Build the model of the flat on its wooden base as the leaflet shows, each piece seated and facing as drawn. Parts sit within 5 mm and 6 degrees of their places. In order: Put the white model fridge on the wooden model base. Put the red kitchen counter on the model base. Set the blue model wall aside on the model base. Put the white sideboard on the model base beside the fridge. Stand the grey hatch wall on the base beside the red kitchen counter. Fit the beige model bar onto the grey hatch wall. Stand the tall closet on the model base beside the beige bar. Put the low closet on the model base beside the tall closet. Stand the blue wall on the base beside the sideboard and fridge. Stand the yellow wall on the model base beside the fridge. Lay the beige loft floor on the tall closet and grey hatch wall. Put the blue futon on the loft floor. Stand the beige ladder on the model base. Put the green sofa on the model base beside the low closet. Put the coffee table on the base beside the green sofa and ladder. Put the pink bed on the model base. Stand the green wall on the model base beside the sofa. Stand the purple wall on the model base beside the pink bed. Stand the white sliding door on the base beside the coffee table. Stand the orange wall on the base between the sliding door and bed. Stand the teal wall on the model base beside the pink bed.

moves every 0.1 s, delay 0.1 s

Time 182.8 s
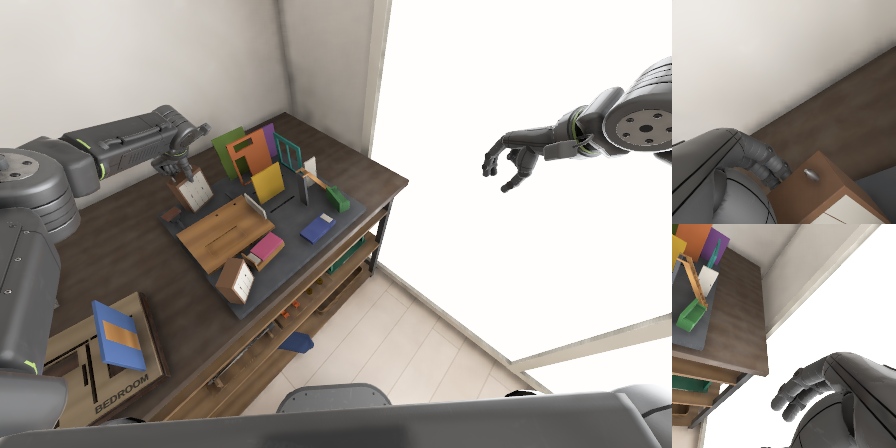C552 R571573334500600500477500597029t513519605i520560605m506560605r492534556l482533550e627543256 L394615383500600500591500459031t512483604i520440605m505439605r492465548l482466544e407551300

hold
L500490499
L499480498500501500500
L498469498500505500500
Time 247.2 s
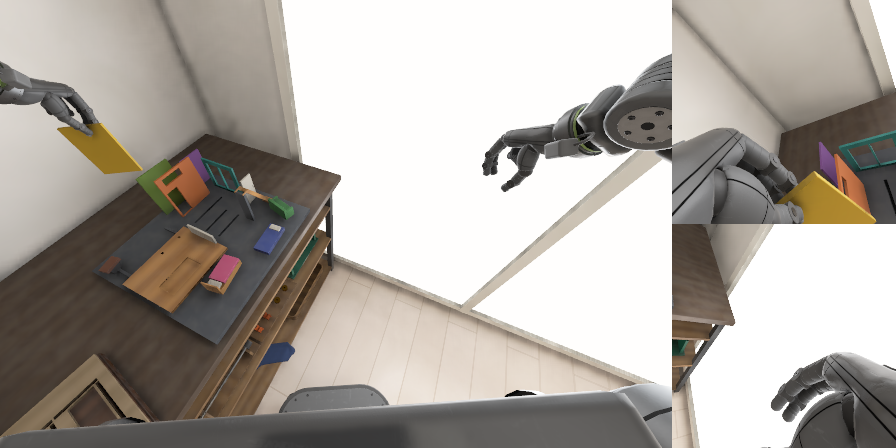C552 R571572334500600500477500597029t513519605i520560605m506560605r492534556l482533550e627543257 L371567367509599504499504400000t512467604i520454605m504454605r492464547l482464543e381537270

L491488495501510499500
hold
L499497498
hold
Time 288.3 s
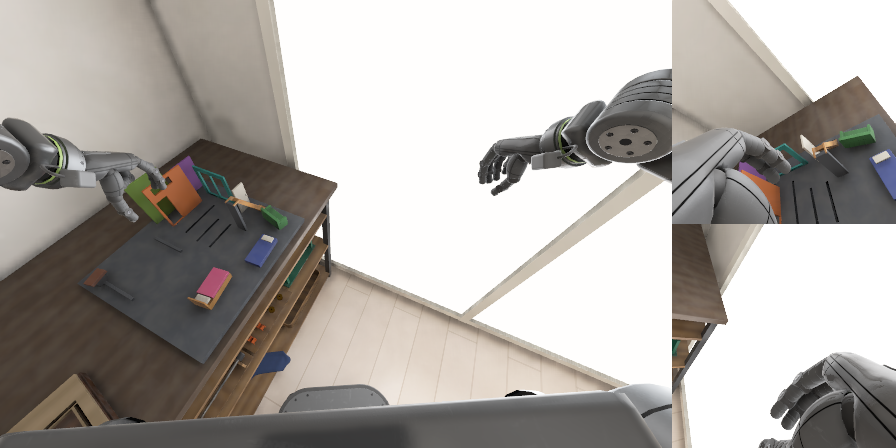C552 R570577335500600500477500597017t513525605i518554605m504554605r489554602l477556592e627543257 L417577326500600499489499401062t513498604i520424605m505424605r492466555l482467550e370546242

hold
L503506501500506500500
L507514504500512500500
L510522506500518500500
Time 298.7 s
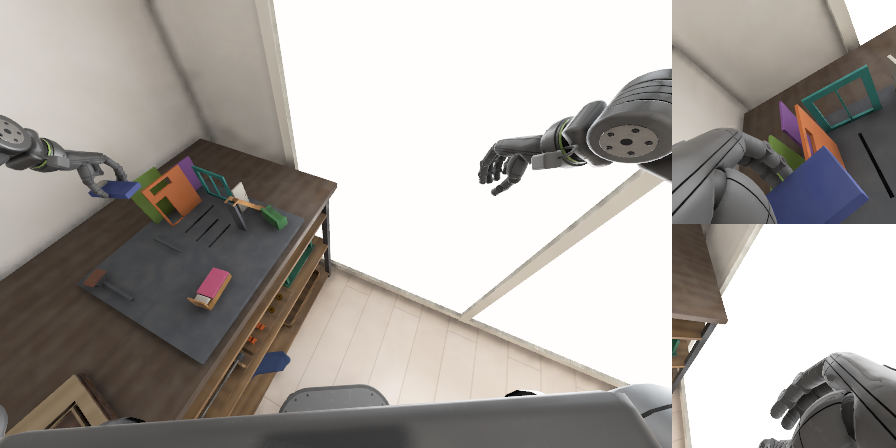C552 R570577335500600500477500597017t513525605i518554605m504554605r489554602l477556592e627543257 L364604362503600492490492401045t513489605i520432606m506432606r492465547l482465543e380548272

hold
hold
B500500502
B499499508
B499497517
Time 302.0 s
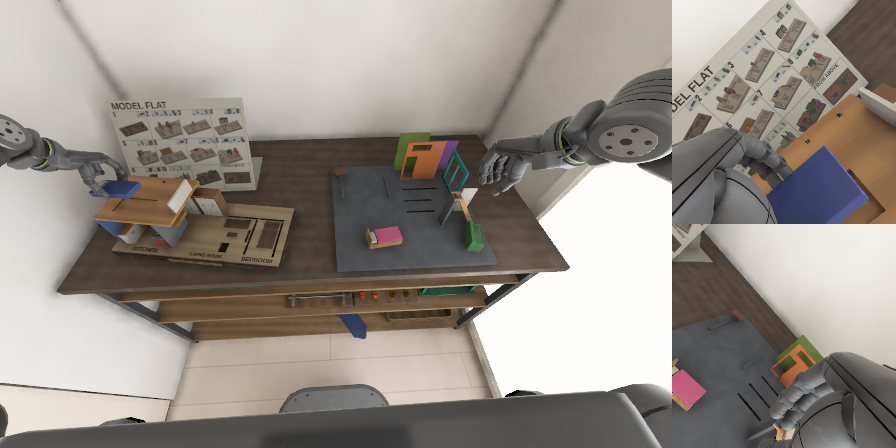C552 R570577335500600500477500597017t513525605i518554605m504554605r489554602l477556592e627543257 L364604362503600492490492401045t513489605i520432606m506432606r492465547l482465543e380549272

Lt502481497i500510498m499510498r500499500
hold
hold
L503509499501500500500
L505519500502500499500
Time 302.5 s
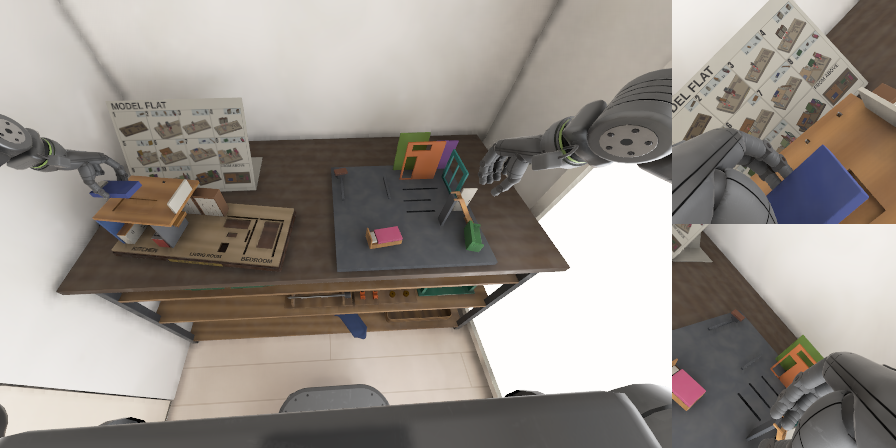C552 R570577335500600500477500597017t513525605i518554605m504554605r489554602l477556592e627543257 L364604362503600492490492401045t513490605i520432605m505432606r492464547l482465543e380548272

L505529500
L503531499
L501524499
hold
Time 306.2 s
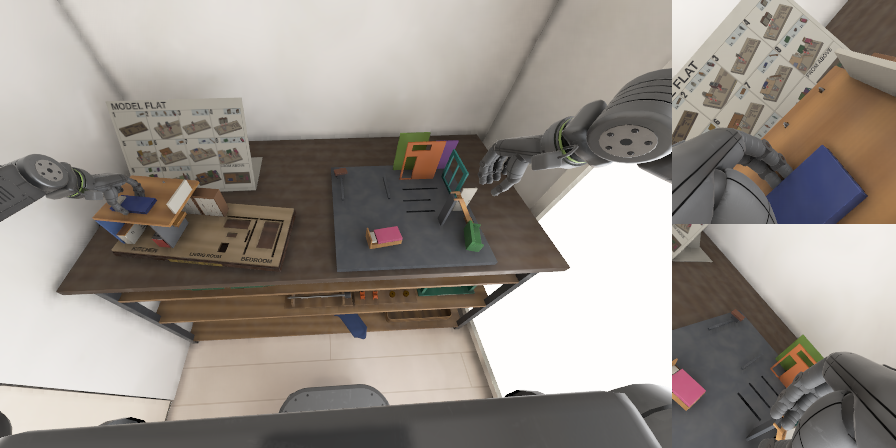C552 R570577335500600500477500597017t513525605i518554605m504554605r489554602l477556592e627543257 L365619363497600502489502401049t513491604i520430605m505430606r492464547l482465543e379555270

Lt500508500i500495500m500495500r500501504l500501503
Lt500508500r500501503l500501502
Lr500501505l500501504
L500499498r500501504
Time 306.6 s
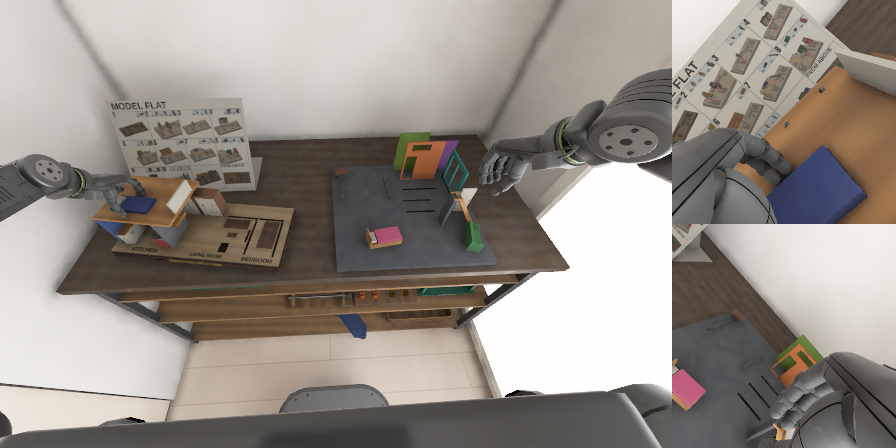C552 R570577335500600500477500597017t513525605i518554605m504554605r489554602l477556592e627543257 L365619363497600502489502401061t513498605i520425605m505425606r492465551l482466546e379555270

L500492498m500500499r500501504l501501503
L501483498i500501500l501501502
L504470497t500493500i499504500m500503499
Re500499500 L509460493t500486500i499507500m500506499r500500498l500499498e493480487
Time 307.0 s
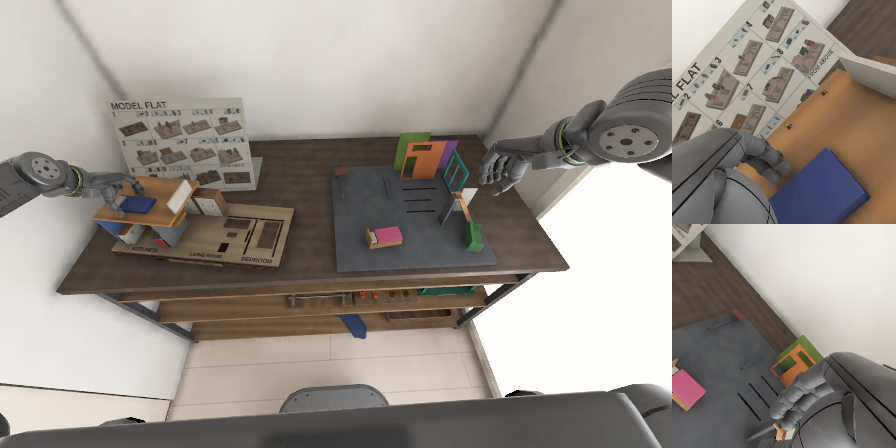C552 R570577335500600500477500597017t513525605i518554605m504554605r489554602l477556592e627543257 L365617362497600502489502401062t513500605i520425605m505425605r492467555l482467549e379554269

L521457484500500499500t500499500i500499500m500500501r500500501l500500501
L534460475t500503500m500497501r500500501l500500501
L544465467
L549468464499500499500i500498500
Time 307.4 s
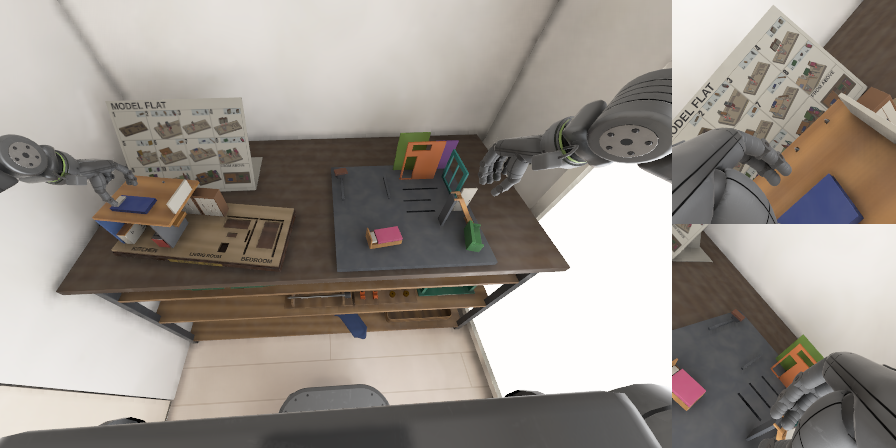C552 R570577335500600500477500597017t513525605i518554605m504554605r489554602l477556592e627543257 L371605358497600502489502401057t513495605i520426605m505425605r492467555l482467550e376548262

L550469463
L551469463499500498500t500501500
L551469462
L551468462499501498500
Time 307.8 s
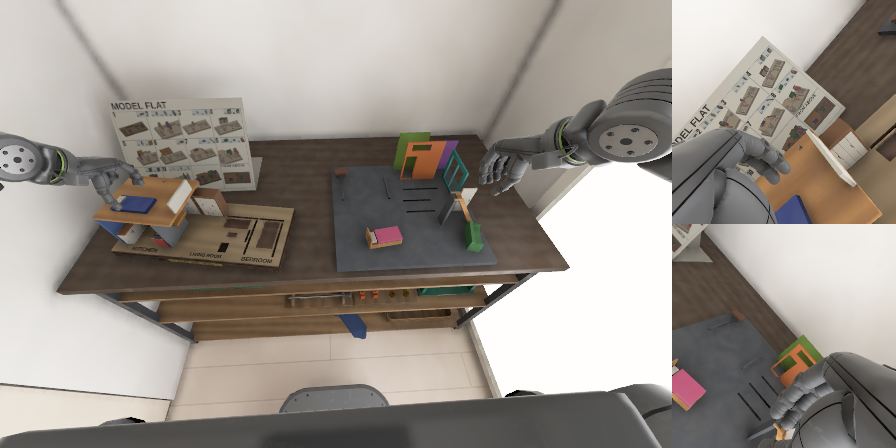C552 R570577335500600500477500597017t513525605i518554605m504554605r489554602l477556592e627543257 L388594346498600502489502401060t513497605i520425605m505425605r492467556l482467550e371547248

L551469462
L551469462498501499500
L550470463
L548471464498500499500
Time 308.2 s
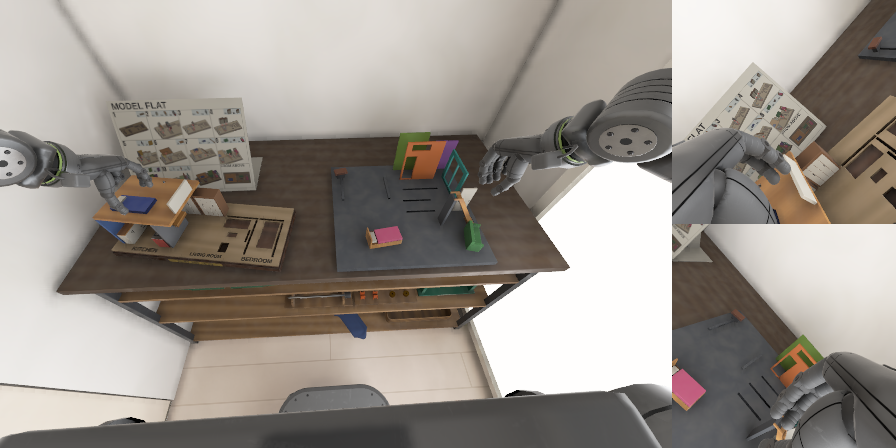C552 R570577335500600500477500597017t513525605i518554605m504554605r489554602l477556592e627543257 L402586336499600501489501401060t513497605i520425605m505425605r492467556l482467550e371547243

L542475468
L534480473
L522486482
L512492490
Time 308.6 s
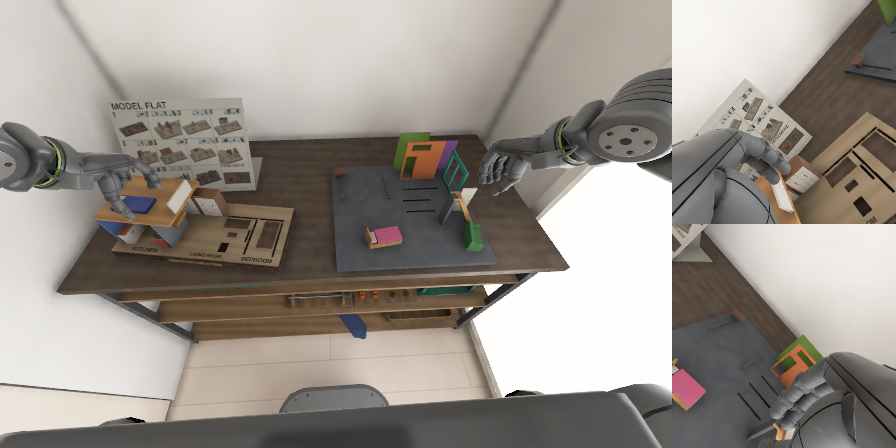C552 R570577335500600500477500597017t513525605i518554605m504554605r489554602l477556592e627543257 L414578327499600501489501401060t513497605i520425605m505425605r492467556l482467550e370547241

hold
L502499498
hold
hold
Rt500499500i500501501
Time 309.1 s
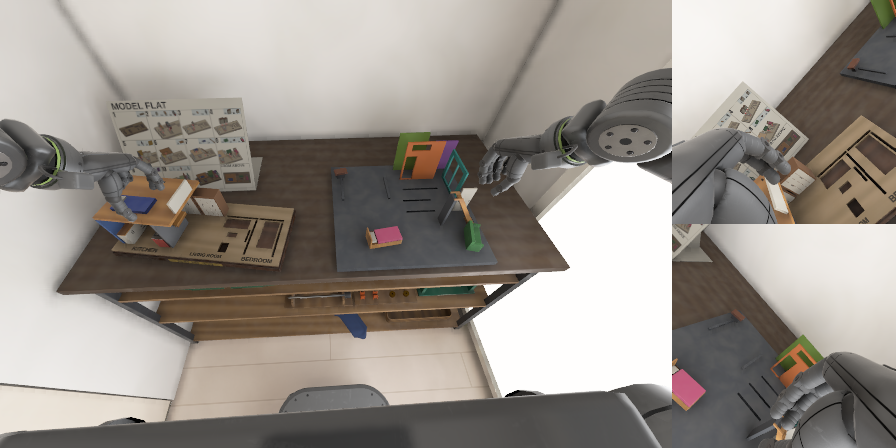C552 R570577335500600500477500597017t513525605i518554605m504554605r489554602l477556592e627543257 L416577325499600500489500401060t513497605i520425605m505425605r492467556l482467550e370546241

Rt499492501i500510502m499506501r500496498l500499500
Rt499479501i501519502m500518502r501484486l503489495
Rt500471499i502529499m501528501r502478469l505480483
Rt500473497m502528499r502485460l505479468
Ri501514497m502519498l502490467
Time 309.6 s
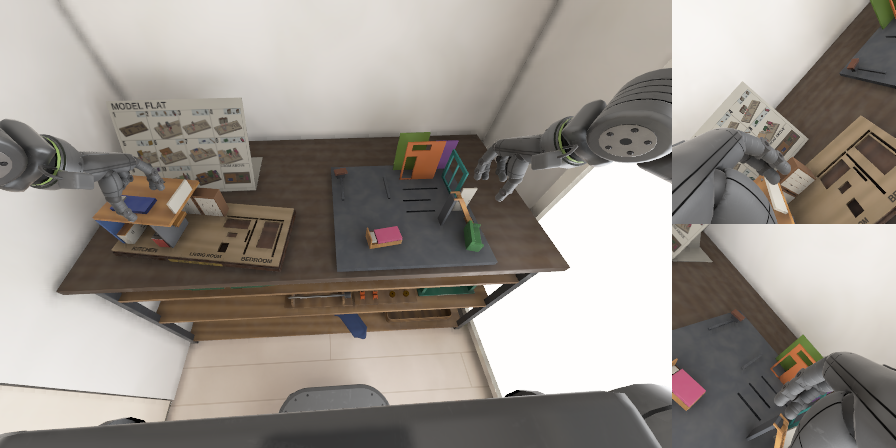C552 R570577335500600500477500597053t512506606i519574607m504571607r491537587l480544585e627543257 L416577325499600500489500401060t513497605i520425605m505425605r492467556l482467550e370546241

Ri501507498m501509498r500501487l500498477
Rl500500492
Ri500502500r500500498l500500498
Rr500501497l500500498
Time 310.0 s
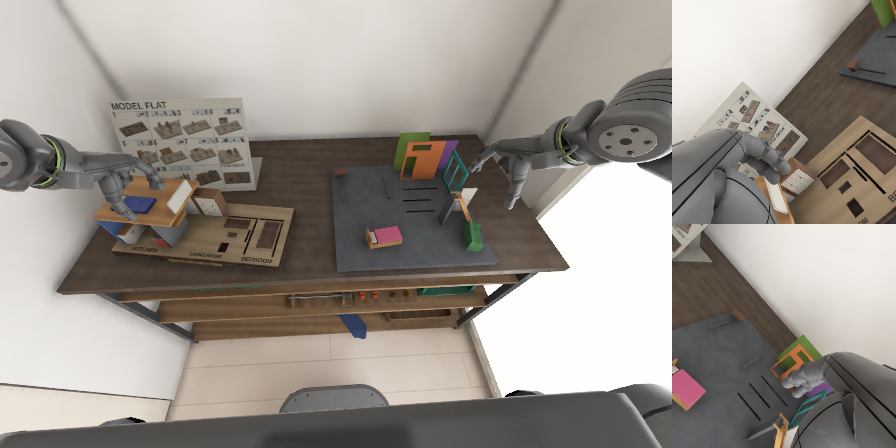C552 R570577335500600500477500597081t512490603i520589604m506589605r492533558l482533552e627543257 L416577325499600500489500401060t513497605i520425605m505425605r492467556l482467550e370546241

Rl500500498
Rr500501499
hold
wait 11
R505507507499501505500t500504501i500499500m500498500
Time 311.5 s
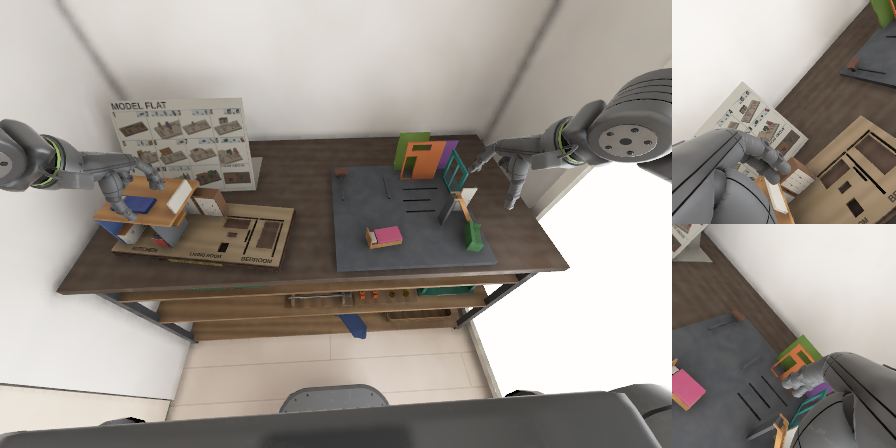C552 R570577335500600500477500597081t512490603i520588605m506589605r492534556l482533550e627543257 L416577325499600500489500401060t513497605i520425605m505425605r492467556l482467550e370546241

R510514516498502511500t500512502i500493501m500493501
R515523526498503516500t500517501i500488500m500487500
R519528531497504520500t500514500m500488500
R521531535497505522500t500511500i500495498m500489500
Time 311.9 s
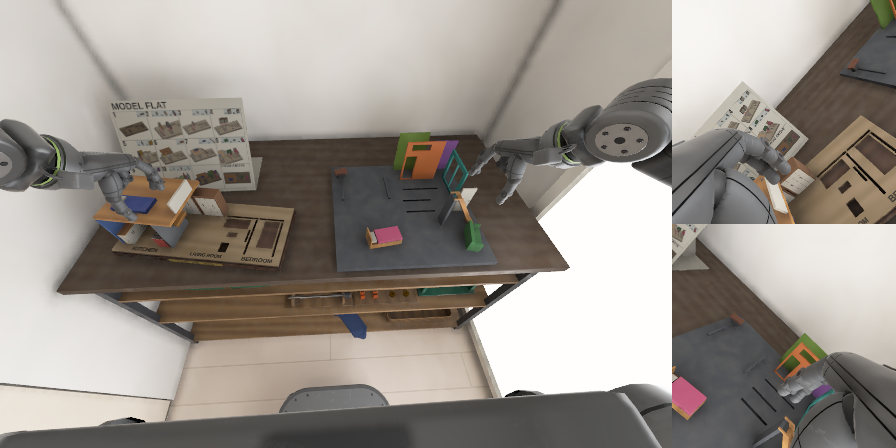C552 R573581340489599497478500598062t512503605i520577607m505579605r492534556l482533550e627544257 L417577325500600500489500401060t513497605i520425605m505425605r492467556l482467550e370546241

R522532536497505523500i500494499
R523533537498505523500m500495500
R523534537498506523500i500494500m500495500
R523534537498506523500t501505500i500499501m500498500r500500499
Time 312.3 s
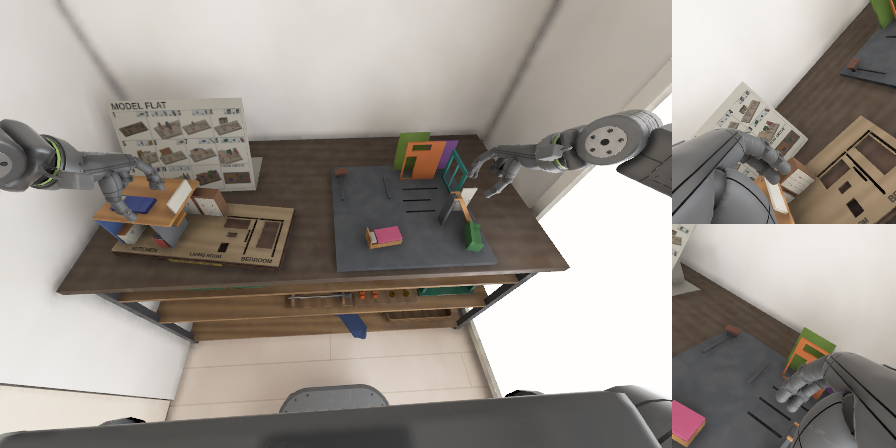C552 R578591351465593494482500598047t512511605i520570605m505571605r492534556l482533550e626545261 L416577325499600500489500401060t513497605i520425605m505425605r492467556l482467550e370546241

R523534537498506523500t501513498i500496500m500495499r500500498l500501498
R523534538498506523500t500499500i500499500m500499500r500501500l501500500
R523534538498507523500r500500501e483527538 Le499500501
R521534538498506522500r500500501l500500501e479537539
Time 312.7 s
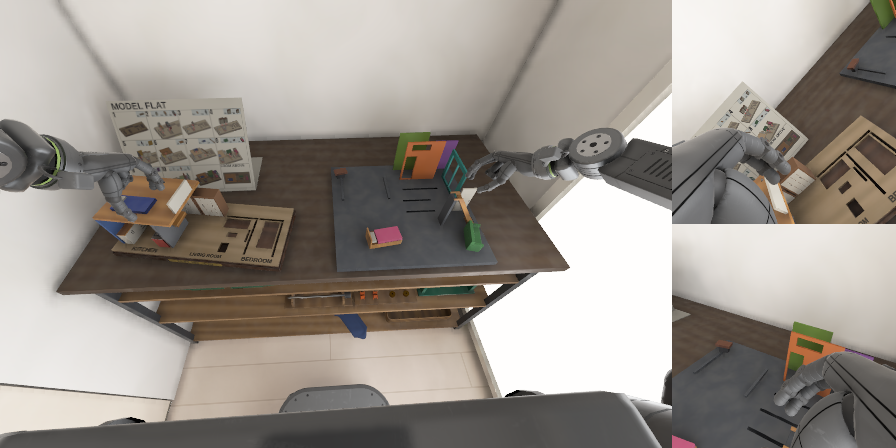C552 R584601363443582493487500599038t513516604i520567605m505567605r492534555l482533550e623546270 L416577325499600500489500401060t513497605i520425605m505425605r492467556l482467550e370546241

R519534535498506521500e476545537
R515534527499505517500
R510533517500504513500
R505524508
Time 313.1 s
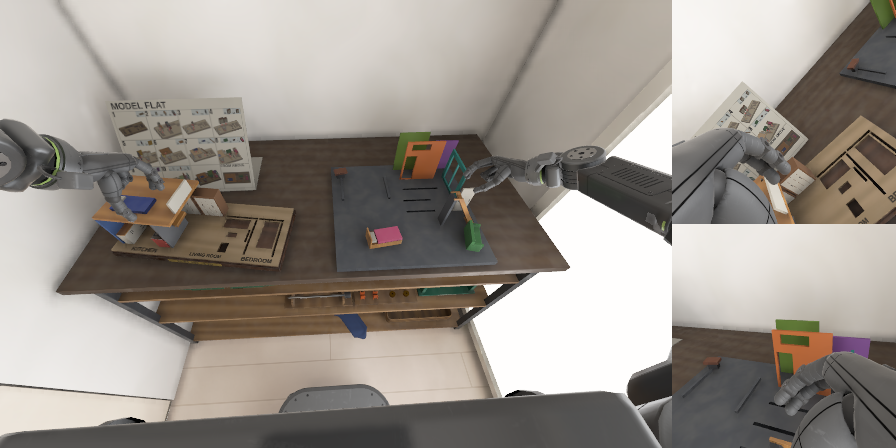C552 R590611373427568494493501600044t512511605i520568605m505568605r492534556l482533550e616558281 L416577325499600500489500401060t513497605i520425605m505425605r492467556l482467550e370546241

R502514503
hold
hold
hold
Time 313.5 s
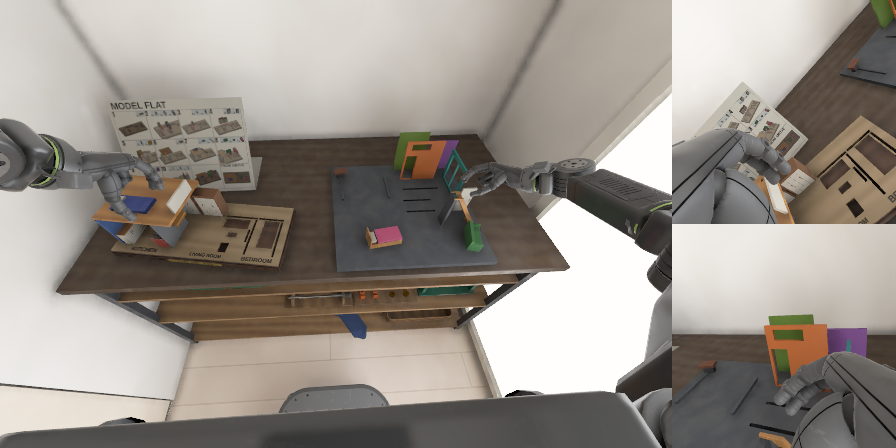C552 R590616375424565496494500600044t512511605i520568605m505568605r492534556l482533550e613564285 L416577325499600500489500401060t513497605i520425605m505425605r492467556l482467550e370546241

hold
R500511499e495513503
R500523499e490522505
R500533498e486529506
R500535498e484528507
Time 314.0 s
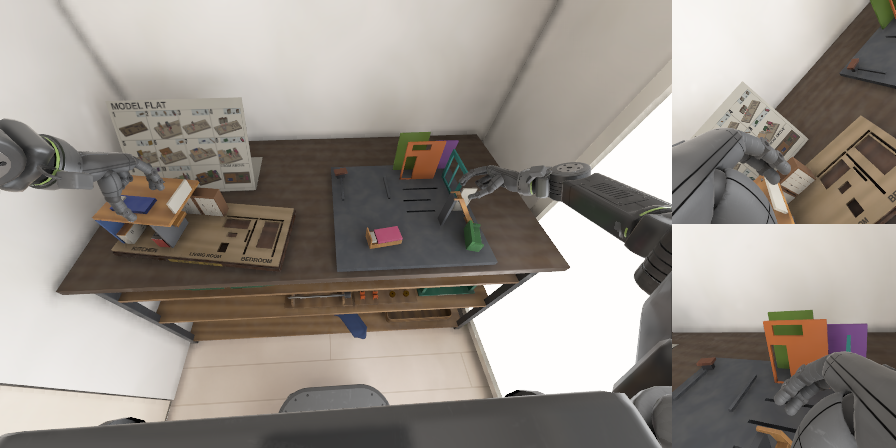C552 R590620375424565495494500600044t512511605i520568605m505568605r492534556l482533550e612566286 L416577325499600500489500401060t513497605i520425605m505425605r492467556l482467550e370546241

R500527498500501500500
hold
hold
Rt500504500i500497500m500497500
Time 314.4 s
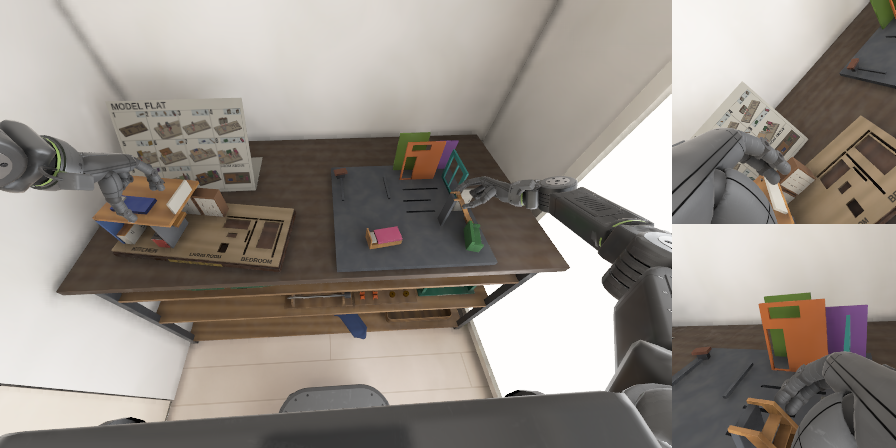C552 R590628375424564496495500600044t512511605i520568605m505568605r492534556l482533550e608574287 L416577325499600500489500401060t513497605i520425605m505425605r492467556l482467550e370546241

Rt500506500i500495500m500495500
Rm500495500
Rt500505500i500495500m500495500
Rt500504500i500495500m500495500
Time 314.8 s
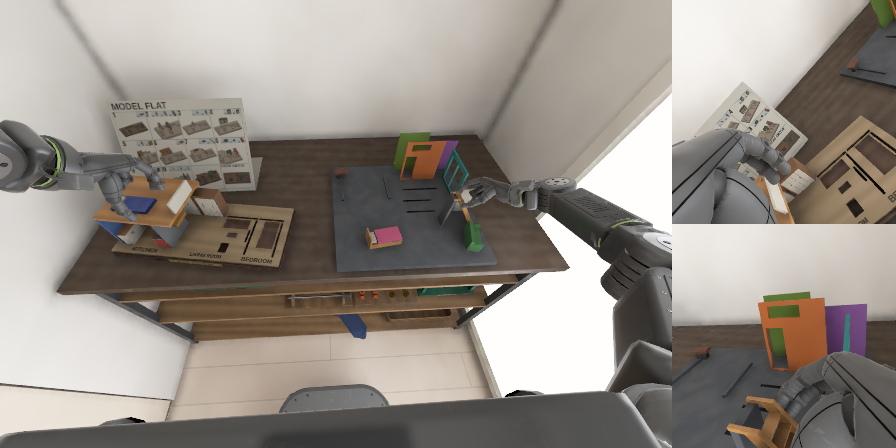C552 R590628375424565496495500600034t512516605i520563605m505563605r492534556l482533550e608574287 L416577325499600500489500401060t513497605i520425605m505425605r492467556l482467550e370546241

Rt500504500i500495500m500495500
Rt500499500i500495500m500499500
Rt500505499i500498499m500498499
Rt501513497i500496499m500495498r500500498l501500498
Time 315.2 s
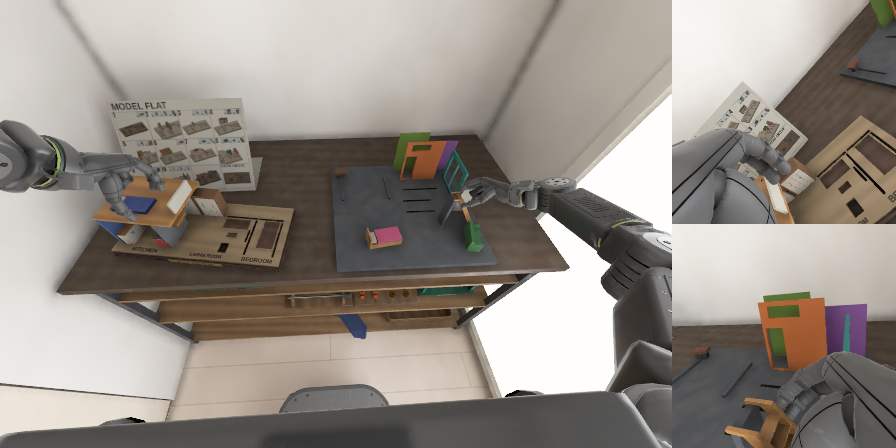C552 R590628375424565496495500600030t512516605i520559606m505560606r492534556l482533550e608574287 L416577325499600500489500401060t513497605i520425605m505425605r492467556l482467550e370546241

Rt502520495i499494498m499492497
Ri499492498r500500497
Rt502518495i499491498m499490497l500500498
Rr500500498
Rr500500498l500500498
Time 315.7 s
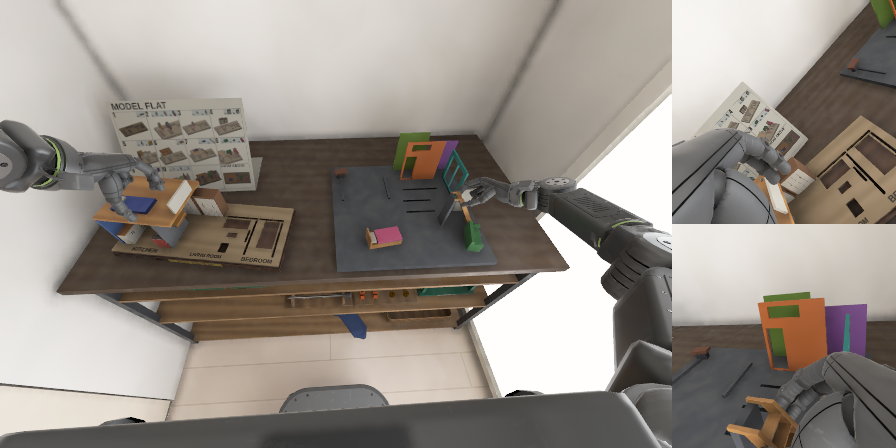C552 R590628375424565496495500600027t513519604i520559605m505559605r492534552l482533547e608574287 L416577325499600500489500401060t513497605i520425605m505425605r492467556l482467550e370546241

Rr500500498l501501498
hold
Rr500500498l500500498
R500498499
R500490499
R499479499t501518495r500501498l500501499e508494494
R498463498e515488488
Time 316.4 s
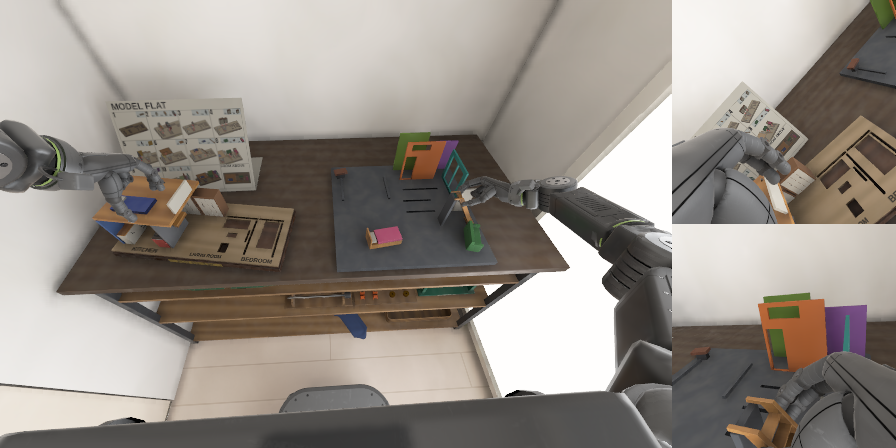C552 R591627375424565496495500600027t512519604i520559605m505559605r492534549l482533544e608574287 L416577325499600500489500401060t513497605i520425605m505425605r492467556l482467550e370546241

R494449497e518485483
R486439496501501501500
R476434494501502501500
R467433493501502501500m500491497r499501499l500501499
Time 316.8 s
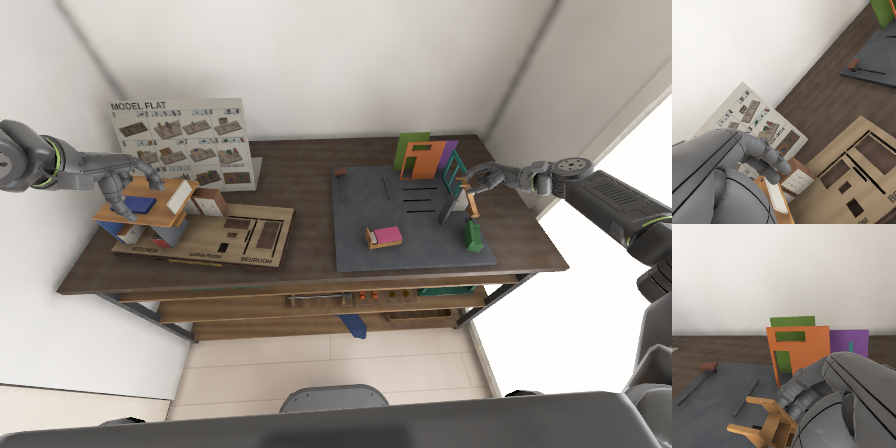C552 R588613374424565497496500600027t512519604i520559605m505559605r492534548l482534543e613569282 L416577325499600500489500401060t513497605i520425605m505425605r492467556l482467550e370546241

R460435491501503501500
R454441489501503502500
R448451488502504502500
R440469487502504502500
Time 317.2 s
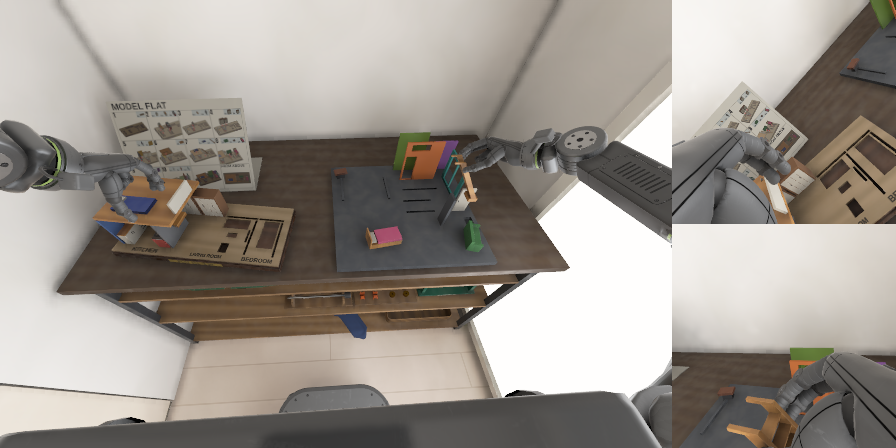C552 R576594372423564500499499600027t512519604i520559605m505559605r491535547l482535542e619561276 L416577325499600500489500401060t513497605i520425605m505425605r492467556l482467550e370546241

R433486486502505502500
R428499485502505503500e498492506
R426506484502505503500
R425508483502505503500
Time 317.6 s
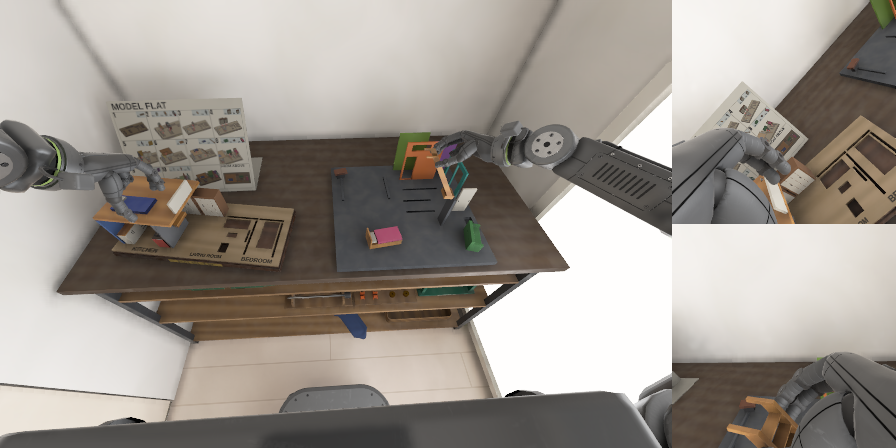C552 R556589369423563506505497600027t512519604i520559605m505559605r491535547l482535542e620557275 L416577325499600500489500401060t513497605i520425605m505425605r492467556l482467550e370546241

R424509482502505503500
R423510482503505503500
R424510483503505503500
R425510485504506504500
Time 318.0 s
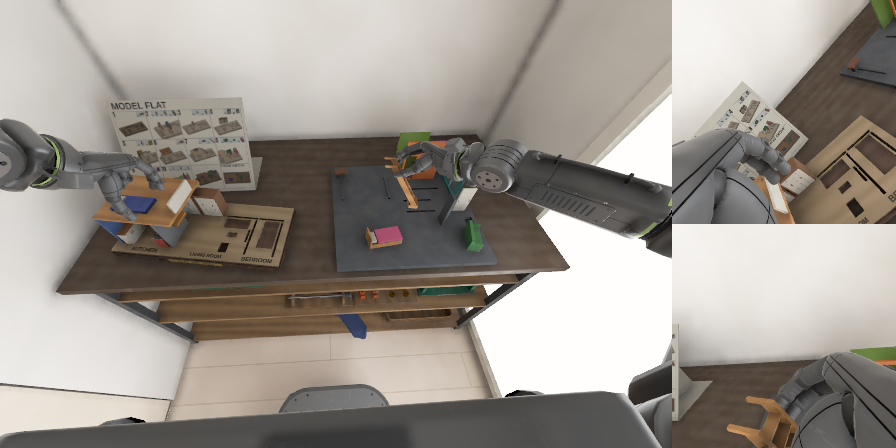C552 R532592364422562510510496599027t512519604i520559605m505559605r491535547l482535542e617557281 L417577325499600500489500401060t513497605i520425605m505425605r492467556l482467550e370546241

R426510486504507504500
R427510486503507504500
R427510485503507503500e452543530
R426511485503507503500e446541529
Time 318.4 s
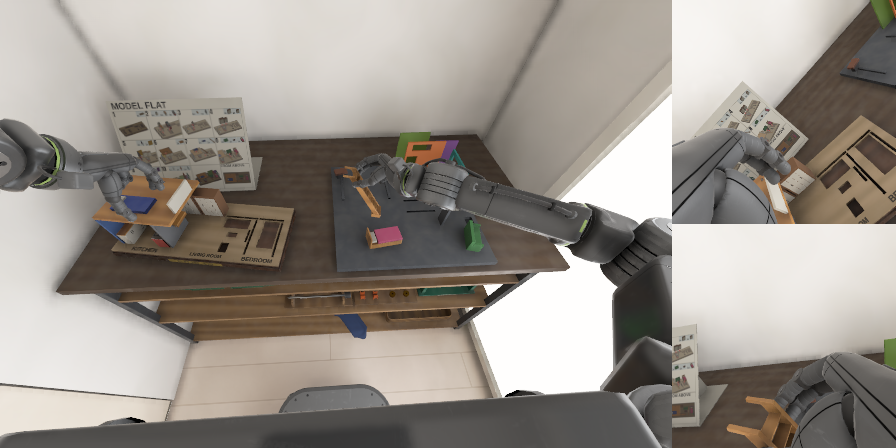C552 R507597359421559518517493598027t512519604i520559605m505559605r491535547l482535542e603573292 L417577325499600500489500401060t513497605i520425605m505425605r492467556l482467550e371546241

R426512484503507503500e440539527
R426512484503507503500e435538524
R426512484503506503500e431535520
R426512484502506502500e428532515
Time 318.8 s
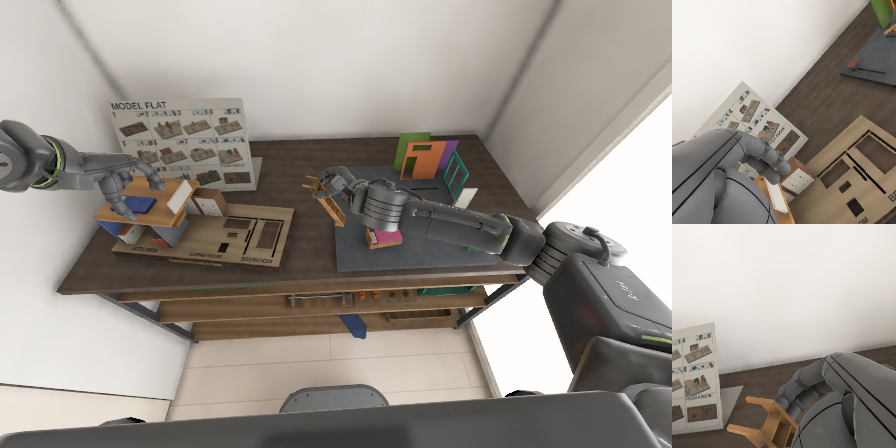C552 R486600356421556524523491597027t512519604i520559605m505559605r491535547l482535542e590583299 L417577325499600500489500401060t513497605i520425605m505425605r492467556l482467550e371546241

R426512484502506502500e425528510
R426512484502506502500e423524506
R426512484502506502500e422520501
R427512484503506502500e422516496
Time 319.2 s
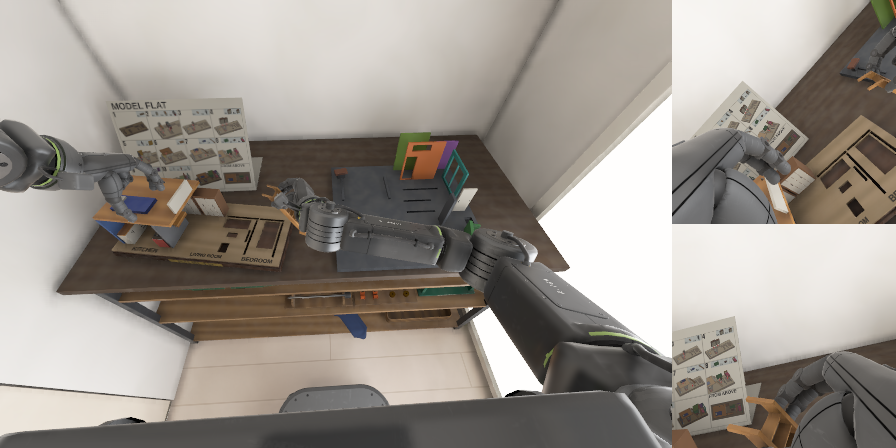C552 R463604352421554530530490595027t512519604i520559605m505559605r491535547l482535542e568592303 L417577325499600500489500401060t513497605i520425605m505425605r492467556l482467550e371546241

R430512484502506502500e424511492
R439511486502505502500e433503492
R450509488502504501500e446494496
R468506492e464491500
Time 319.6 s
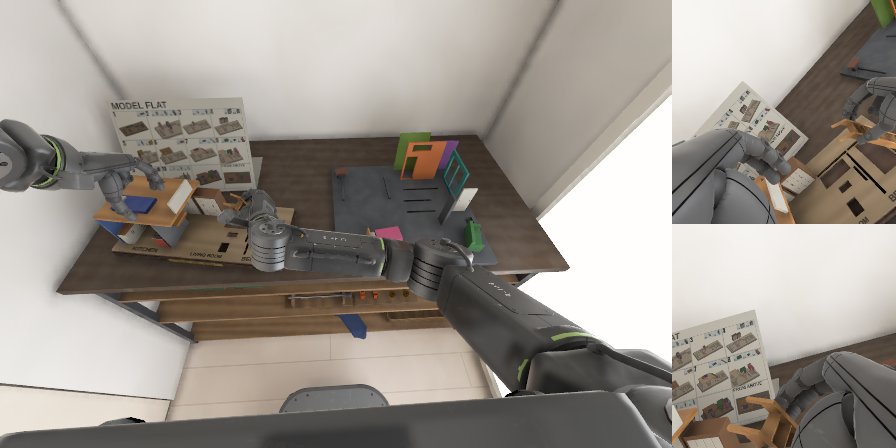C552 R442608348422552536535489593027t512519604i520559605m505559605r491535547l482535542e545596301 L417577325500600500489500401060t513497605i520425605m505425605r492467556l482467550e371546241

hold
R495500498
hold
hold
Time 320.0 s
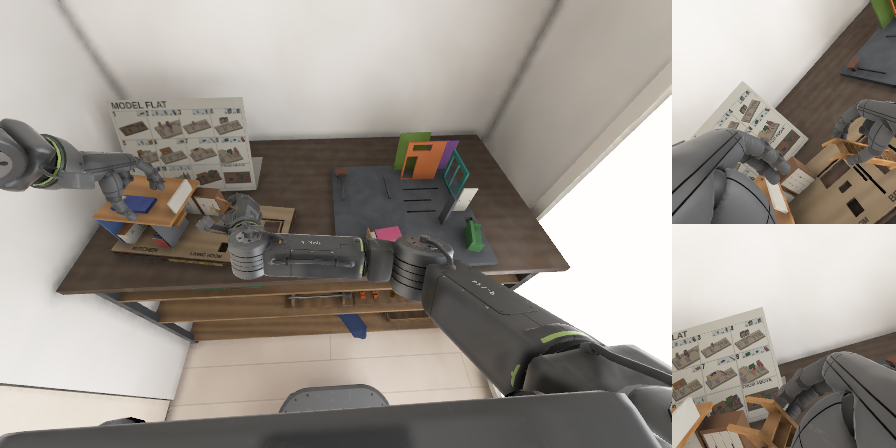C552 R436609346423551538537488592027t512519604i520559605m505559605r491535547l482535542e536594301 L417577325500600500489500401060t513497605i520425605m505425605r492467556l482467550e371546241

hold
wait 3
R503500499
hold
hold
